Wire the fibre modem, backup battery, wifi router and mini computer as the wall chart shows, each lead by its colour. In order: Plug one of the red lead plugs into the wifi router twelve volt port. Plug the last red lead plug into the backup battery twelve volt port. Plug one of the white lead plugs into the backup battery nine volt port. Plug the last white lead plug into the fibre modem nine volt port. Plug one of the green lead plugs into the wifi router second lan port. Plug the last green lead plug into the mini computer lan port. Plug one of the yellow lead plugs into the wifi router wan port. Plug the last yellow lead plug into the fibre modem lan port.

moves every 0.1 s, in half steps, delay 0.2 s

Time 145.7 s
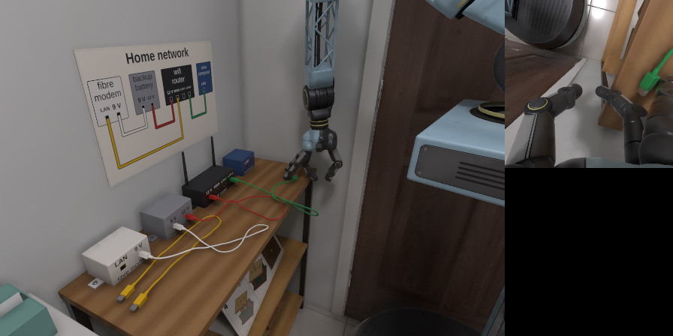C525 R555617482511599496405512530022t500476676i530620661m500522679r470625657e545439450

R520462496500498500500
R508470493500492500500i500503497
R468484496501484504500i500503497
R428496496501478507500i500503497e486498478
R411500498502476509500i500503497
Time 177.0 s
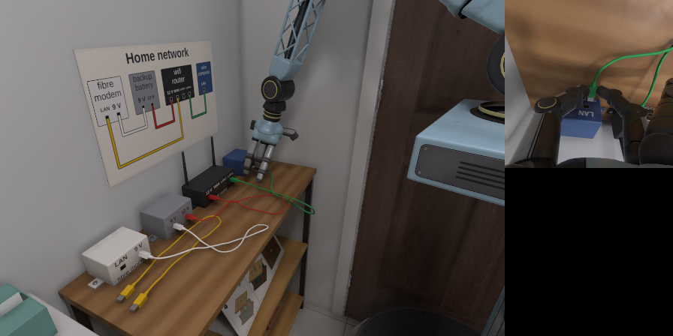C525 R503611493480598508466501406010t500489677i530625657m500523679r470568681e557438461

R497502515485498505500e547518554
R495500515484496506500e554522559
R496498514487496506500
R498498513490496506500
hold
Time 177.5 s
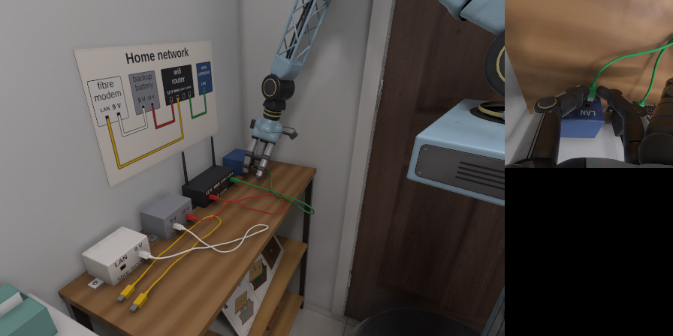C525 R502611495478598500468492406010t500489677i530625657m500523679r470568681e564441469

hold
hold
hold
Rt500502496i500502498r500507499
Rt500501497r500510498
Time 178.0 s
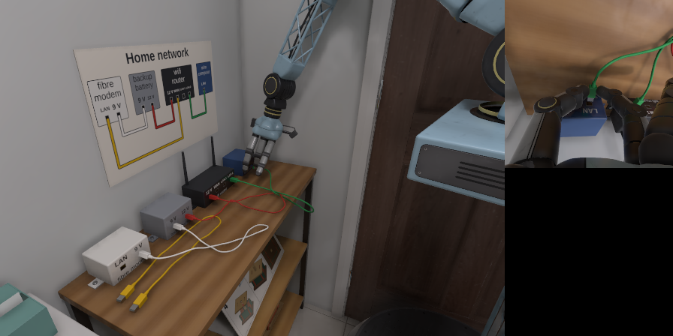C525 R502611496475597495470487406010t500489677i530625657m500523679r470568681e570443475

Rt500500497r500510498
Rt500505495r500510497
Rt500510494r500510497
Rt500515493r500510497
Rt500512496r500510497
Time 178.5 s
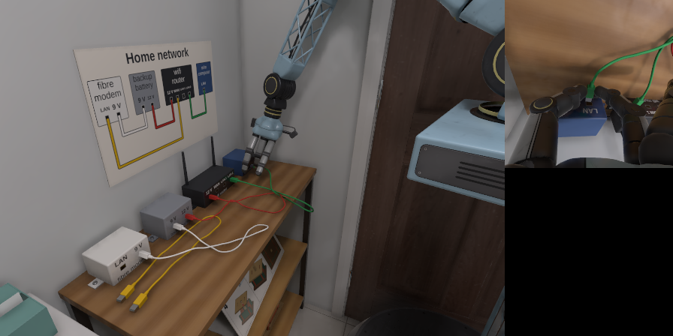C525 R502611496475597495470487406010t500485675i530626655m500519678r470578679e570443475

Rt500510498r500510496
Rt500507500r500510496
hold
hold
hold
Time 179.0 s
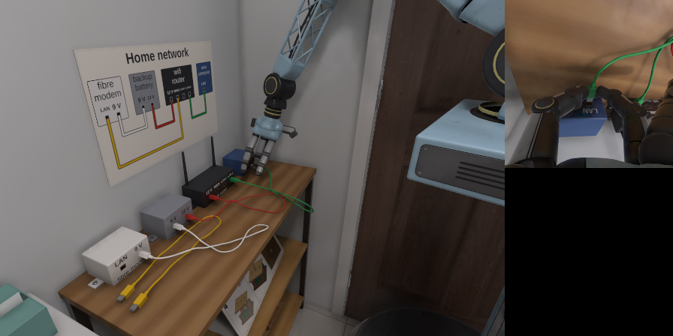C525 R502611496475597495470487406010t500489675i530626655m500522679r470593674e570443475

hold
Rt500505496r500501500
Rt500506495r500509495
Rr500509495
Rt500509494r500509495
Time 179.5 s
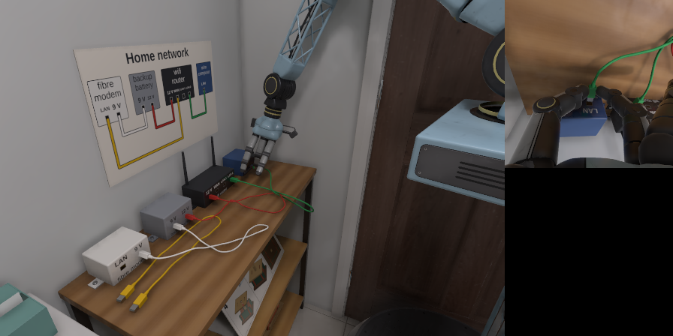C525 R502611496475597495470487406010t500489676i530626655m500522679r470597672e570443475

Rt500511494r500506497
Rt500513495r500504498
Rt500511497r500504498
Rt500508499r500504498
hold
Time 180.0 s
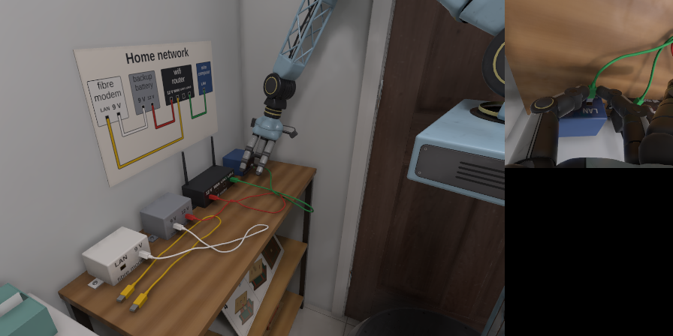C525 R502611496475597495470487406009t500490673i530626655m500523679r470608667e570443475

hold
hold
R498500501
R494500502500502497500
R491500502
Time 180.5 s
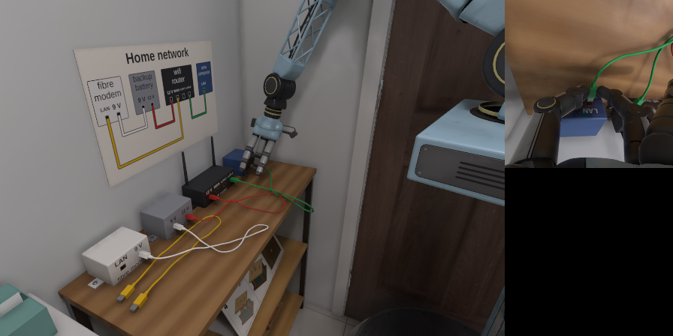C525 R502611496475597495470487406010t500490675i530626655m500523679r470612665e570443475

R490498501500500497500
R496500501500500497500
hold
hold
hold
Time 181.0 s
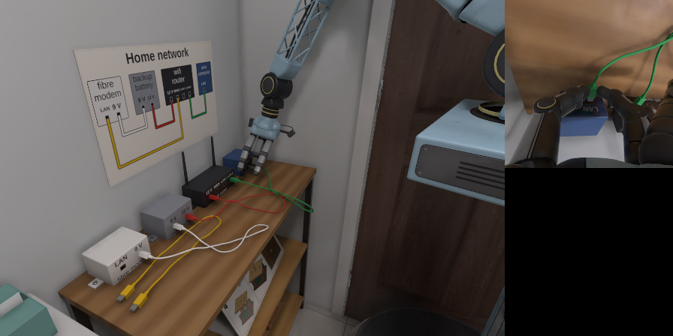C525 R500611497477597495469488406010t500490675i530626655m500523679r470612665e567443473

hold
hold
R497500503496498501500
R492500507493498504500
R491500508493498504500
R491500505
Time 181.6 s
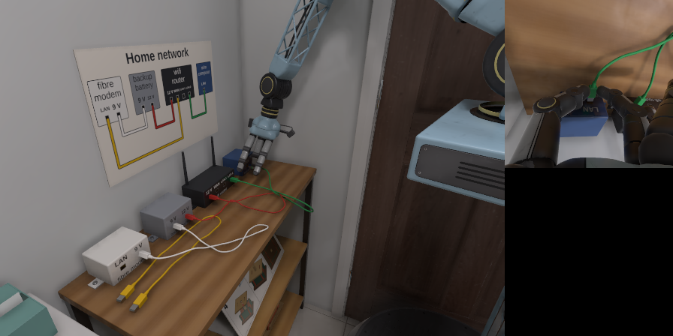C525 R500611496477597494469487406010t500490675i530626655m500523679r470612665e567444473

R491500502
R493500504
hold
R497498503
hold
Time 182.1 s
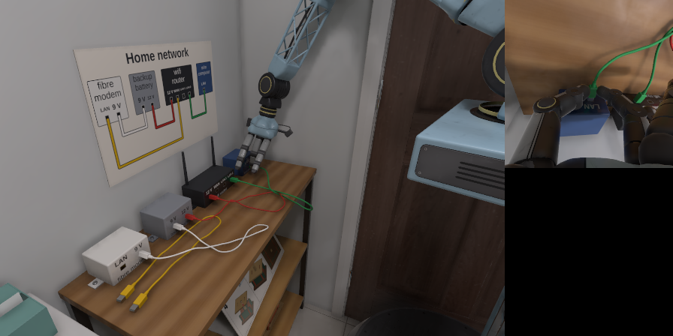C525 R498611498476597491470484406010t500490675i530626655m500523679r470612665e569446477

hold
hold
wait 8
R497500503
R494500505498500501500
R491500505
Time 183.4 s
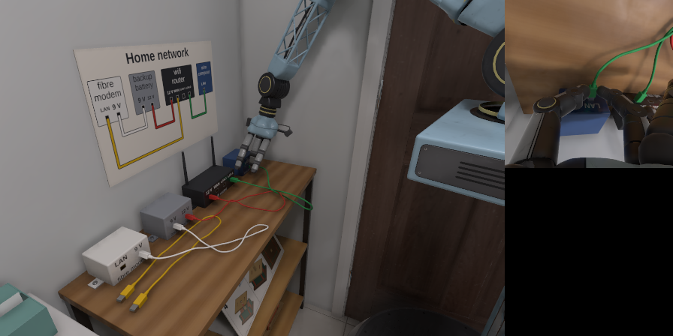C525 R498611498476597491470484406010t500490675i530626655m500523679r470612665e569446477

R491500505
hold
hold
hold
R498500501
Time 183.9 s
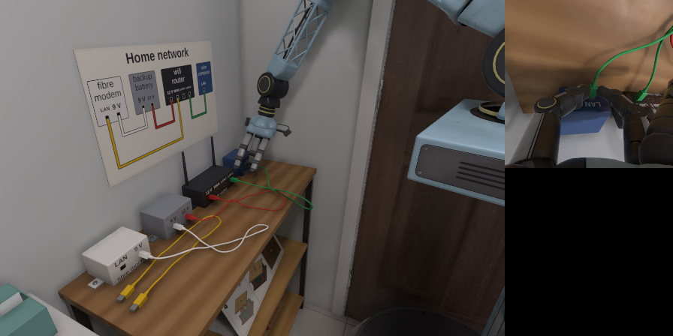C525 R497611498476596490471483406009t500491675i530626655m500524679r470612665e570447477

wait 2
Rt500495499m500505500r500503498
Rm500504499
Rt500495498m500504499
Rt500493499m500505499r500502499
Rt500491501m500503500
Rt500493502r500502499
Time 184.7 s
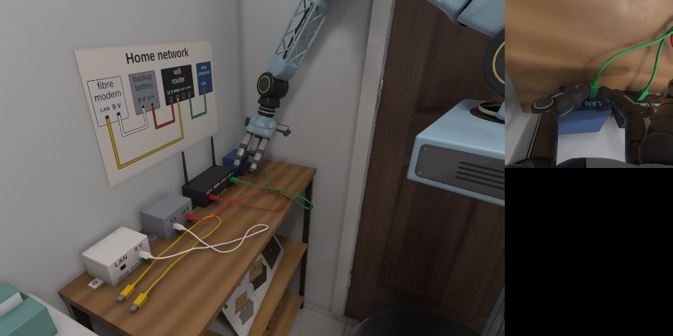C525 R497611499475596490470483406017t500487674i530626655m500527678r470614663e570447477

Rm500500501r500502499
Rt500496501r500502499
Rm500499500r500502499
Rm500500499r500502499
Rt500498500r500503498
Rr500503498
Rr500503498
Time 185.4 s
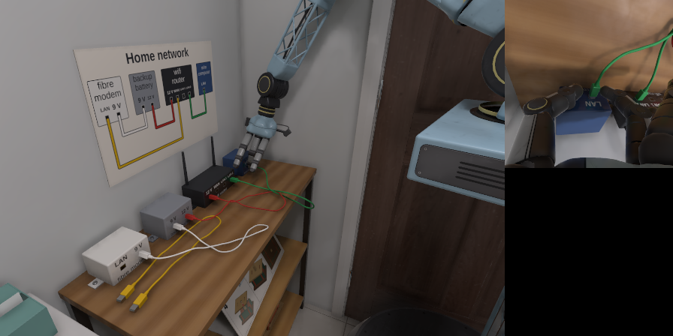C525 R497611499475596490470483406030t500477675i530626655m500530678r470620660e570447478

R500500494499500498500t500502500i500498502m500496500r500504497
R498502486496502495500m500493500
R500502479496502493500m500490500
R506502476495502491500t500506498i500498502m500490497r500498502
R514502480493502485500t500500501i500499500m500499500r500500501
R515506487488504476500m500499501
R509506492488504476500t500504499i500499500m500493498r500499501
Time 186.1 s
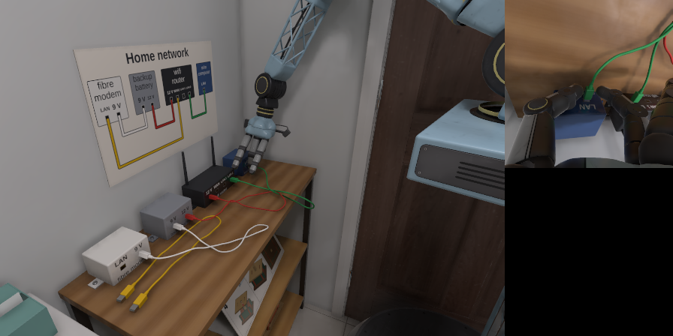C525 R497611495479597488469482407019t500479675i530625657m500521678r470625657e567447475

R503504497491502484500t500514494i500499501m500477491r500496504
Rt500499500i500505496m500500501r500501499
Ri500505496m500507503
Rt500492503i500505496m500511505
Rt500496502i500503497m500506502
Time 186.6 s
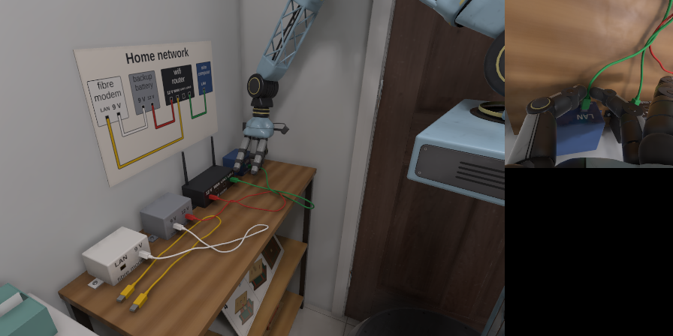C525 R500612493492598480464479409003t500484674i530619662m500511674r470622660e560449473

Rm500501500
Ri500502498
Ri500504496
Rt500503499i500503497m500497500
Rt500506499m500495500
hold
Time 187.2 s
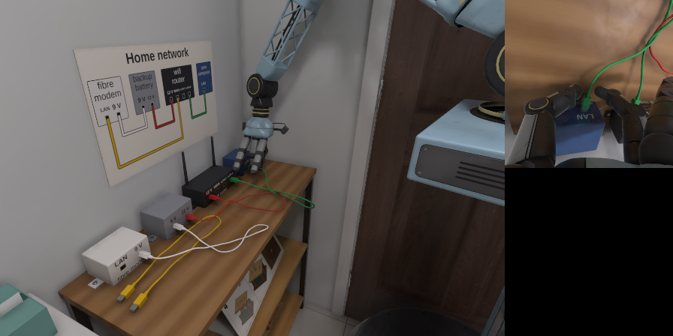C525 R500612493492598480464479409019t500478676i530622660m500520678r470624657e560449473

Rt500505500m500495500
Rt500505500m500495500
Rt500504500m500495500
Rt500505500m500495500
Rt500499500m500494500
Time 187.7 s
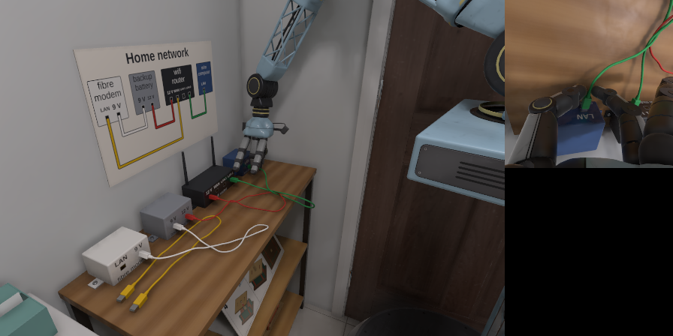C525 R500612493492598480464479409006t500484676i530621660m500513678r470624657e560449473

Rt500501500m500497499
Rt500510496i500502498m500484493r500497502
Rt500519492i500498502m500474486r500494505
Rt500522490i500494505m500469483r500493506
R498500501t500516493i500491507m500477488r500492506
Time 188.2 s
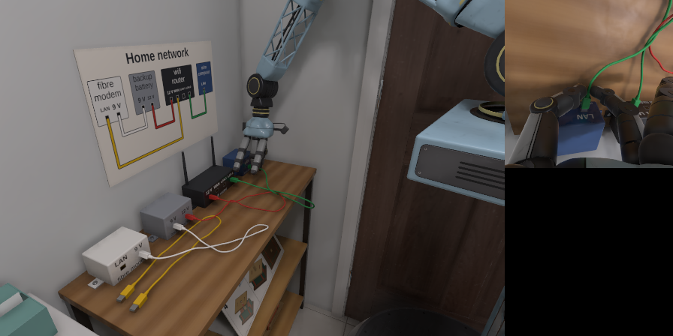C525 R500612493492598480464479409002t500485676i530620661m500510679r470623659e560449473

R495498504t500517492i500491506m500475487r500492506
R490496506t500519491i500493505m500471485r500492506
R485496507t500522489m500467481r500492505
R484498509t500525487i500494503m500464478r500492505
R479498510t500527486i500496502m500460475r500492505
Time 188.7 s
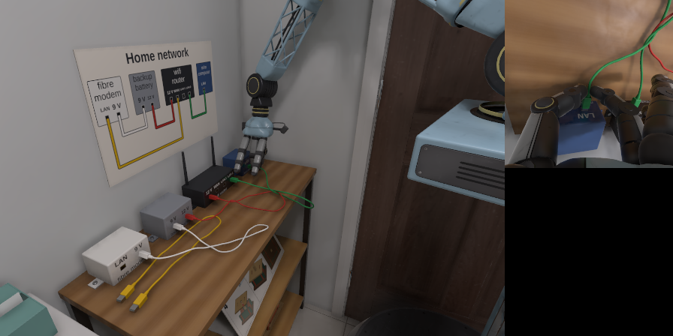C525 R499612494493598480464479409001t500486676i530609669m500510678r470612667e560449473

R478496511t500528485i500496502m500459474r500492505
R478496508i500494503r500492504
R482496507r500496502
Ri500494503r500497501
Ri500495502r500497501
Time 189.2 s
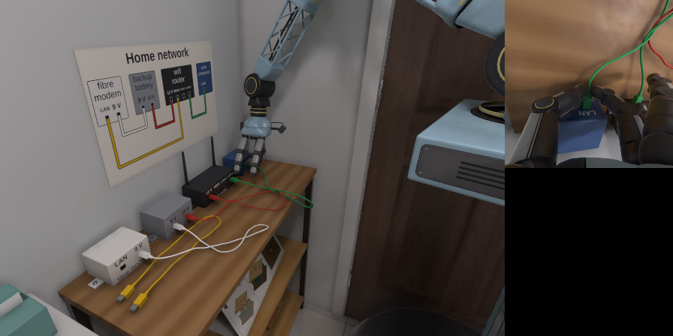C525 R498612495493598480463479409000t500487676i530602673m500510678r470599675e559450473

hold
Ri500496501r500497501
hold
R487496503
R494496500
R499496498
R500496497
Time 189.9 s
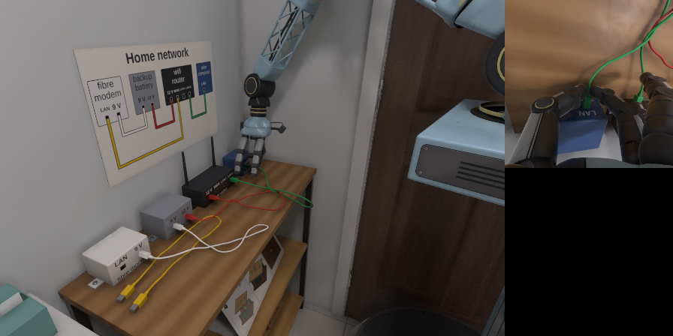C525 R498612494493598480463479409000t500487676i530594676m500510678r470594676e559451473

R502496496
hold
hold
hold
R500498500t500524487i500504499m500465478r500504498
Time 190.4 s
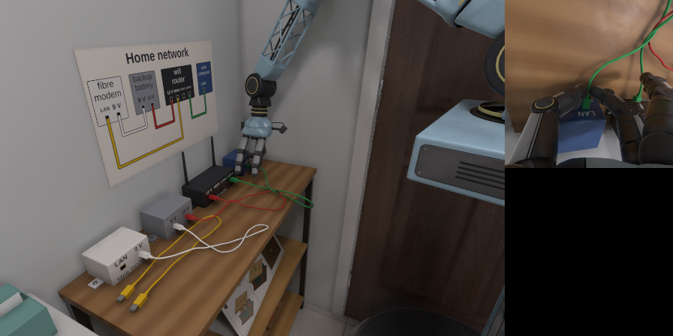C525 R498612494492598480464479409000t500487676i530594676m500510678r470594676e560449473

Rt500509494i500516492m500484490r500515492
Rt500494499i500527484m500505498r500520489
Rt500490500i500521487m500512500r500522486
Rt500489501i500515488m500513501r500518487
R500498500i500507494
Rt500496501i500505496m500504501
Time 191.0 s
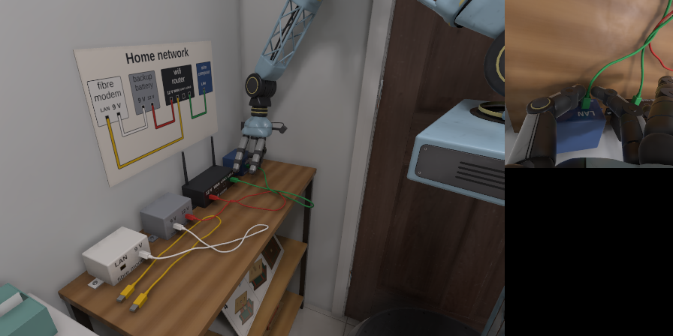C525 R498612494492598480464479409012t500481675i530619662m500516677r470616664e560450473

Rt500499500
R505486496m500499500r500501499
R514464488500498500500t500501500i500501499
R503450458503490500500
R482456418504476499500e480452443
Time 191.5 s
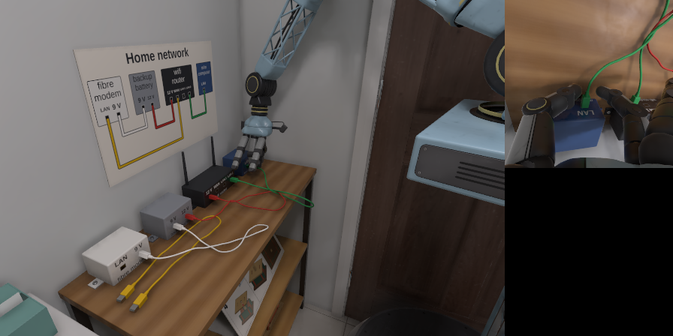C525 R499610494492598480464479409024t500476676i530625657m500523678r470624657e560449473

R456472385504466499500e457464432
R447484374503462497500
R447488377504460499500
R445490378504456499500
R444494377507450499500
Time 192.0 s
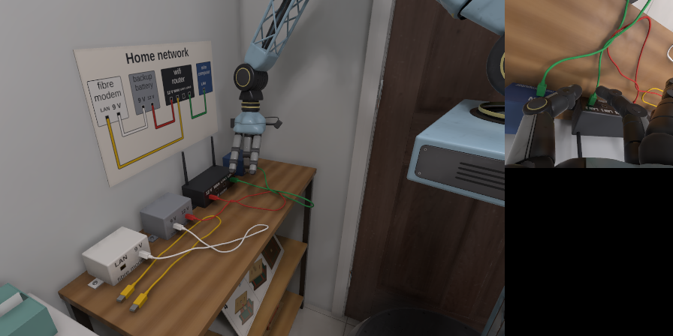C525 R492602471497598482486482403023t500476676i530625657m500522678r470625657e555439460

R445498376507444499500
R445498376507442502500e443498425
R445498376507440502500
R445498376508438503500
R445500376507438505500
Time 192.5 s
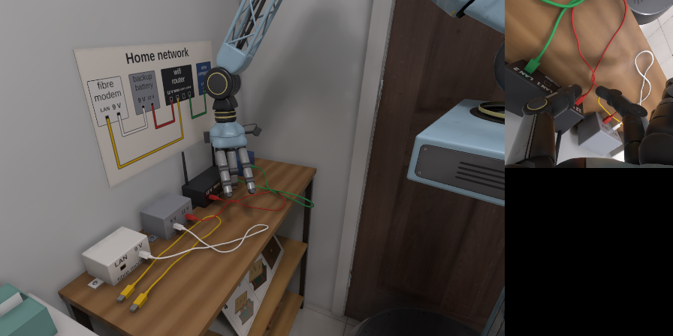C525 R477601441503599488531488406023t500476676i530625657m500522678r470625657e542437443

R447500377507438505500
R447500377505438506500
R447500377505440506500
R448500379505442506500e462516432
R448502379504446507500e464520431
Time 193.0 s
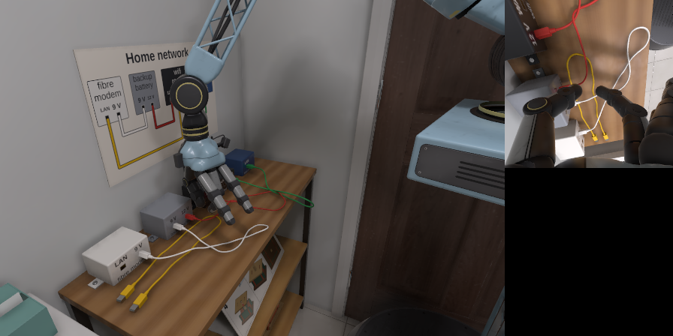C525 R463601410504600496576495436023t500476676i530625657m500522678r470625657e530439426

R447508377502452506500e462526435
R448514379501460504500e461534436
R446516380501468504500
R451518389500474506500
R457514402500478506500
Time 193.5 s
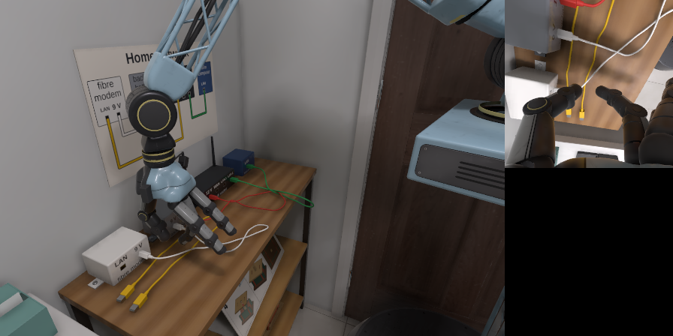C525 R450603380501600500596499473023t500476676i530625657m500522678r470625657e520445410

R469512424500482503500
R476508442500486503500
R484506466500492503500
R494502487
hold
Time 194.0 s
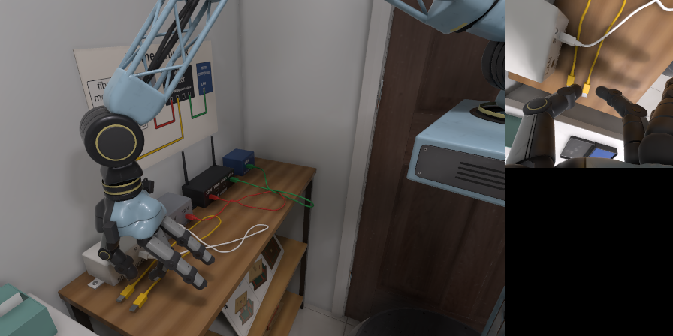C525 R440606360499600500599501489023t500476676i530625657m500522678r470625657e513454398

hold
hold
R500500500
R499512498500498500500
R499524496
R499536496500498500500
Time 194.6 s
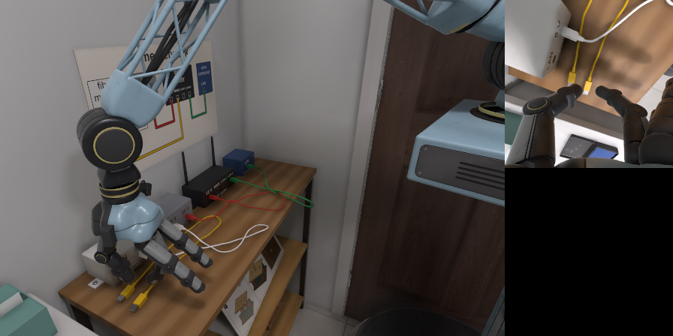C525 R440607359498600500599502490023t500476676i530625657m500522678r470625657e512455397

R499538496500498500500
R502534499
R500524500
R500514500
R500512500
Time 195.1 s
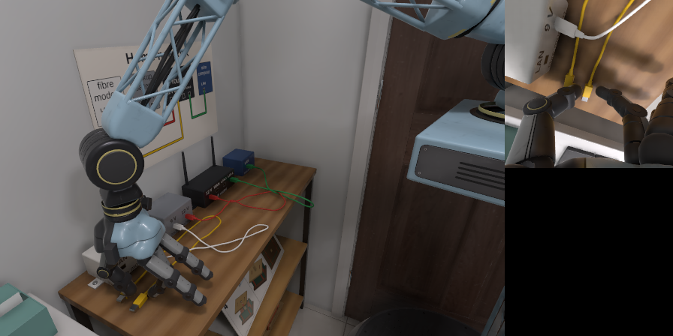C525 R439615358498600500600502492023t500476676i530625657m500522678r470625657e509461396

hold
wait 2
Rt500504500m500497500
R501500502t500505500m500495500
Rt500505500
Rt500505500m500495500
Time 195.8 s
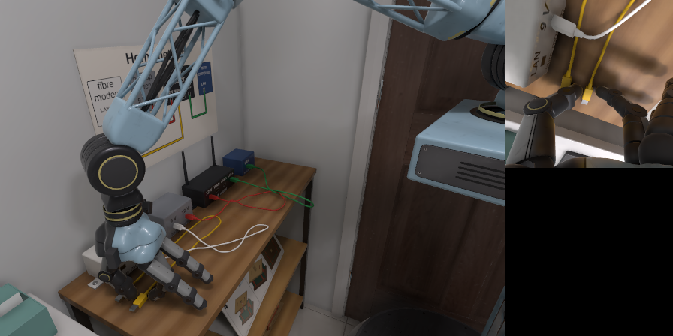C525 R439617358498600500600502492020t500478676i530625657m500521678r470625657e508462396

Rt500505500m500495500
Rt500502499m500498499
Rt500504498i500497503m500494497r500497503
Rt500506497i500493506m500489496r500493506
R500498500t500507497i500493506m500489496r500493506
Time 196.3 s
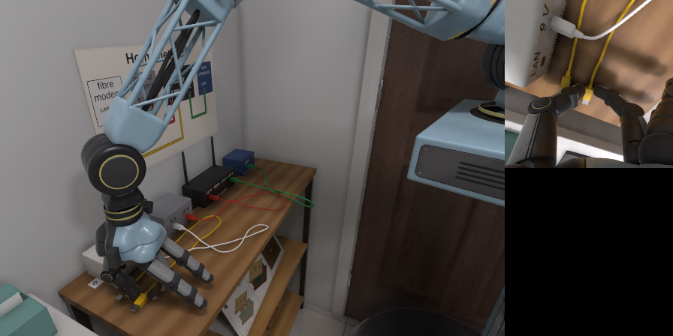C525 R439617358498600500600502492013t500482676i530625657m500518678r470625657e508462396

R500496500t500507497i500492506m500489496r500492506
R500492500i500492506r500492506
R500486500i500492506r500492506
R500478500i500492505r500492505
R500470500i500492505r500492505
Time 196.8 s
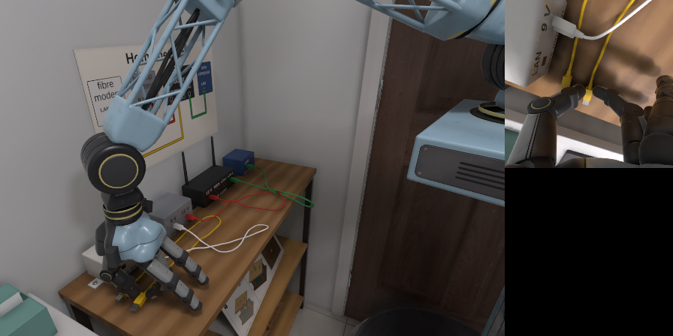C525 R439616358498600500600502492010t500482675i530614666m500516677r470614666e508462396

R501468502i500492505r500492505
R501468502i500492505r500492505
R502478499
R502488499
hold
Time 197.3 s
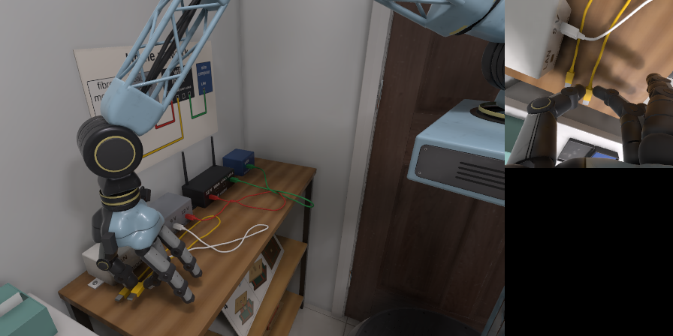C525 R439609358498600500600502492010t500482675i530602673m500516677r470602673e511457397

hold
R500500500
R503500500500502500500t500509497i500500499m500487495
R520494499500510500500t500513494i500501499m500480491r500500499
R540488497500522500500t500514494i500499500m500478490
R567478495499536498500i500497501r500499500e529444472
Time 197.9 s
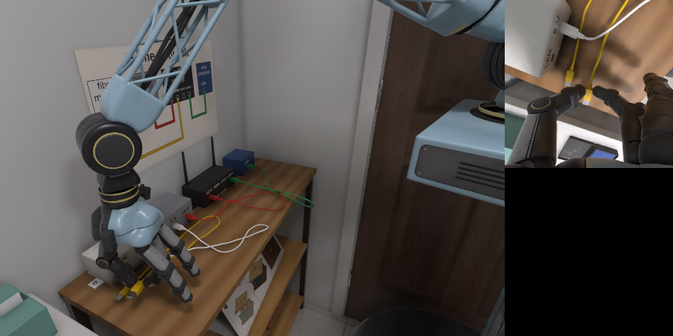C525 R440608358498600500600502490010t500483675i530599675m500516677r470600675e511456397

R587476496499548498500m500479491r500496502e539432466
R596474501499554498500i500496502e545428466
R600476509500554497500
R598480518499554496500
R597486527500554497500
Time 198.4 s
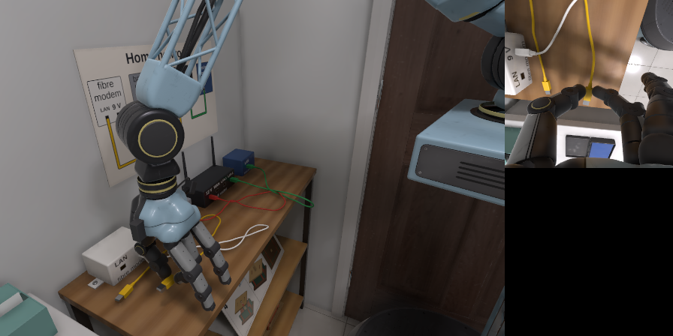C525 R459603357498600500589502455009t500483675i530596676m500515677r470596676e519443390

R595492539500552497500
R593494544500550497500
R590496549500548497500
R589496550499548498500
R585498556499548498500
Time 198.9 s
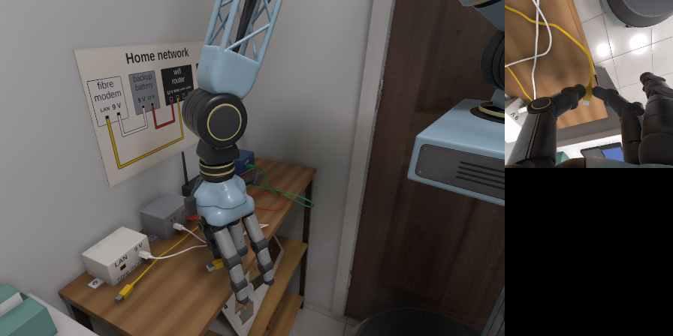C525 R482600365499600500560501420009t500483675i530595677m500515677r470596676e530429386

R579498564500546497500
R571498573500544497500
R564500580502542499500
R559500584502540499500
R555500585502540499500
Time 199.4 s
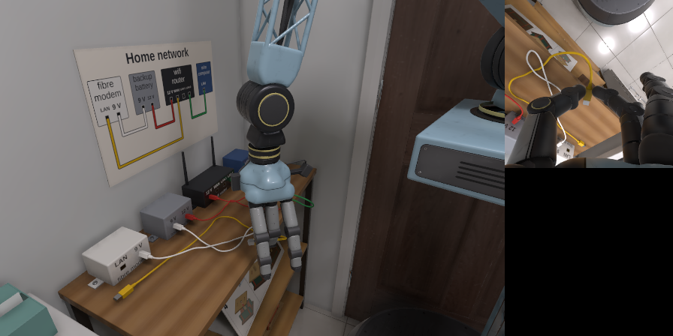C525 R502600380500600500524500403009t500483675i530595677m500515677r470596676e538421388

R544500591500538500500
R533502596500536500500
R510504597500532497500
R489506597502528499500e503510561
R472506599502524499500e500514561
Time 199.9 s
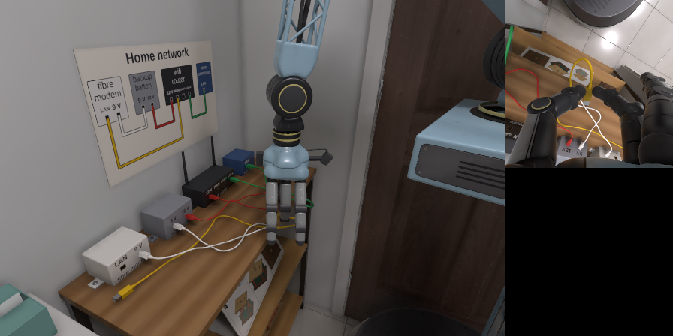C525 R514600403499600500491500400009t500483675i530595677m500515677r470595676e542419400

R463506595500520500500e497518558
R454508590500516500500e493522553
R444512582501514502500e487528549
R434514576e480532541
R427516568501504502500e475536535
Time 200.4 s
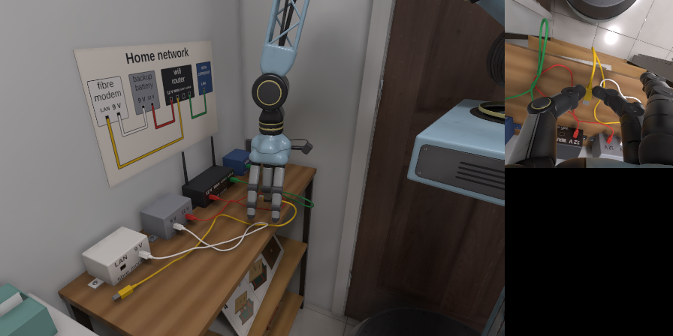C525 R506602426500600500473500404009t500483675i530595677m500515677r470595676e542423416

R422520562501502502500
R422520557
R428522549503500503500
R439522540
R454520526
